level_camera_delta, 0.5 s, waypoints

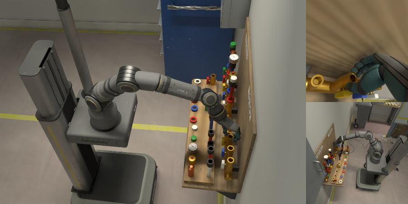R 240 1181 808, 3 100 -4, 79 -4 -61, 24, tips 13 19 105, 21 56 106, 5 55 105. Base. Camera 1348, -5 76 65, 100 7 0

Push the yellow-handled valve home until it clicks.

R479488515499496497517t500493500i499510500m500511500 B500500500
